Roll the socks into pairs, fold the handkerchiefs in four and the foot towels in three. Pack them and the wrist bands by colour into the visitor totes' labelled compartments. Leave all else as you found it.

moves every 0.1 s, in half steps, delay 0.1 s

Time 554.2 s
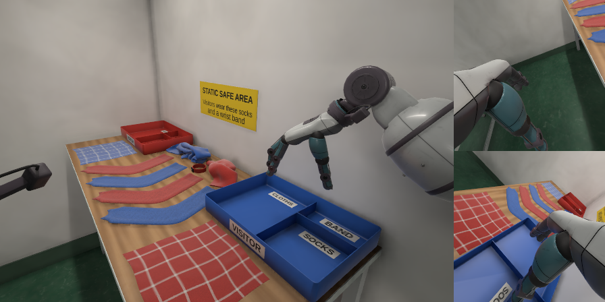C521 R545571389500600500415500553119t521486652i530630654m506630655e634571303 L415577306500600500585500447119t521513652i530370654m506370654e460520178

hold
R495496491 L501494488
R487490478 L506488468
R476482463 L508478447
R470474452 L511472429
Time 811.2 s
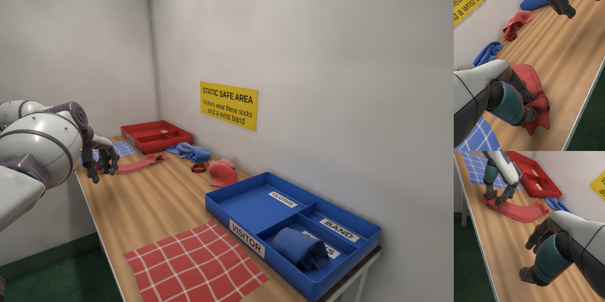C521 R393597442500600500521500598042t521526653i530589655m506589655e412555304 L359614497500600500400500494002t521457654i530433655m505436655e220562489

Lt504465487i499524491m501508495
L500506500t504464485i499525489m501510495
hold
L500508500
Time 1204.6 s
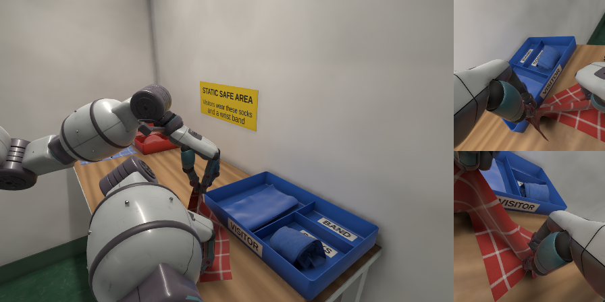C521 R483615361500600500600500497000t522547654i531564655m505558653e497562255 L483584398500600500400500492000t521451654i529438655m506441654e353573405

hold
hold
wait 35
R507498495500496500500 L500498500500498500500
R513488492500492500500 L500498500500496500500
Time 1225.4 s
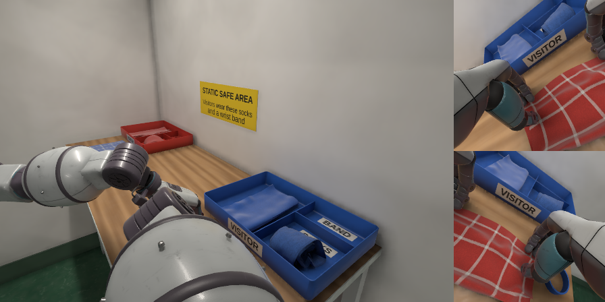C521 R498615345499600499584501555022t521537653i529579654m506578654e513538222 L471615387500600500415500447019t522462654i529423655m506423655e336580392

R495504495i500496500m500495500 L494506497t500495500i500505500m500505500
R494504497t500502500m500495500 L494504497t500495500i500505500m500505500
R496504498t500502501i500496500m500495500 L494506497t499494500i500505500m500505500
R496504498t500502501i500496500m500495500 L494506497t499494500i500505500m500505500
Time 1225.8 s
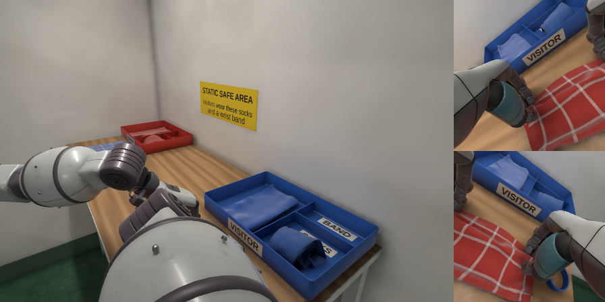C521 R497615344499600499584501555012t521541652i529575654m506572654e512539221 L470615386500600500415500447007t522456654i529429655m506429655e335580391

R495504495t500502501m500495500 L494504497t499494500i500505500m500505500
R495504495t500503500i500496500m500495500 L494506497t499494500i500506500m500505500
R497506496t500504500i500495500m500495500 L494506497t499493499i500506499m500506499
R496506498t500505500m500495500 Lt500495499m500502499
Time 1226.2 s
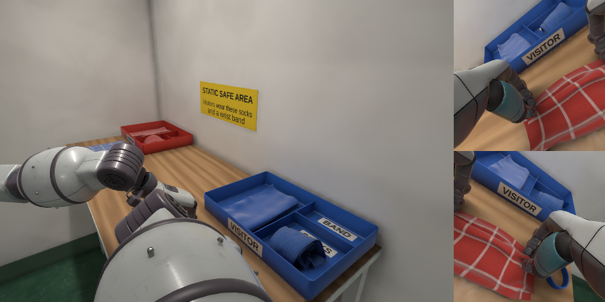C521 R496615343499600499584501555005t521544653i529572655m506566655e512539221 L469615386500600500415500447000t522452654i529433656m506434655e334580391

Ri500499500m500495500 L496506498t501484494i500510496m500505497
R498506498t501508498i500492498m500498499 Lt503473490i499517493m501508496
Rt503520493i500484494m500494496 Lt504466484i499522490m501511494
R500504498t504531487i499476490m501491494 Lt504468485m501509495
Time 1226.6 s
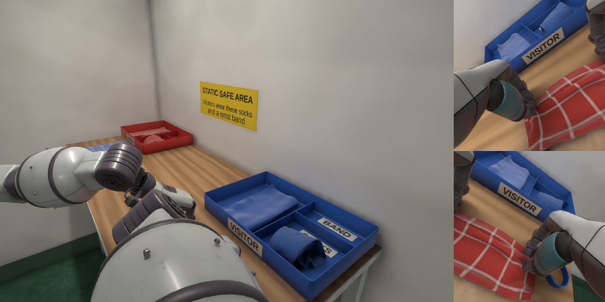C521 R495614343499600500584501555001t521545654i530572656m506562654e512539221 L468615385500600500415500447000t521446653i529436655m506439653e333580391

Rt504533486i499475490m501490495
R502504500
Ri499482492
Rt503530487
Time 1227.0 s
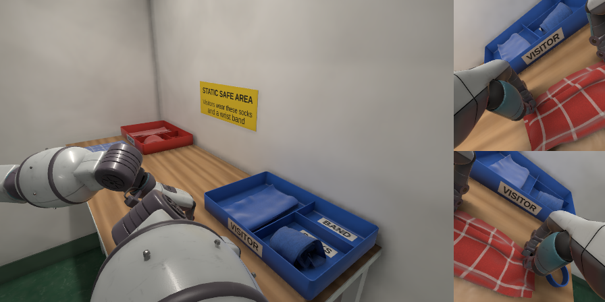C521 R495615343499600499584501555000t522549653i534563653m506561654e512539221 L468615385500600500415500447000t520445652i529435655m506440652e333580391

hold
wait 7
R500498500500498500500 L500498498
R498492502500496500500 L500492498498500502500
R496486502502494498500 L498484496
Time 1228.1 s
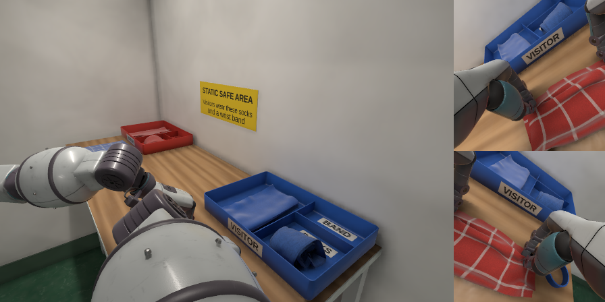C521 R495614343499600499583501556000t522549653i532564654m506561654e512539221 L468614385500600500415500447000t520444652i529435655m506440652e334580391

R494480501502492498500 L497480496
R492478499 L493476493
R492476497500496500500 L493474493m501506497
R491476495500496500500 L493476493
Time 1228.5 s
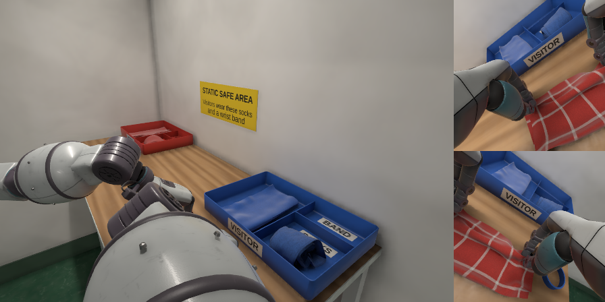C521 R494609343500600500581500559000t521549653i532564654m506561654e513537219 L467609384500600499415499447000t520444652i529435655m506440652e334580392

R491476495500496500500 L491478493
R491480495500496502500 L491478493
R493482495e506486499 L493482495t502499499i500505498m500498501
R494486497 L495486495t501500499i501504498m499497501
